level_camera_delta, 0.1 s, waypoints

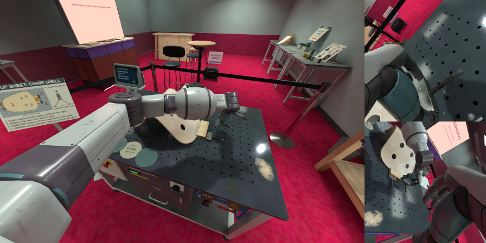R 518 270 168, 12 87 49, -68 -28 68, 64, tips 22 16 153, 30 100 154, 6 100 155. L 245 523 603, -19 98 9, -42 0 -91, 45, tips 21 -13 153, 22 -103 155, 9 -55 79. Base. Head 14 40. Camera 1494, 0 65 76, 100 0 0

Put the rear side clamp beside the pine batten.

R500500500500500500501t500500500i500500500m500501500 L487505526502503500484t501473497i503525497m500500500 B500500500
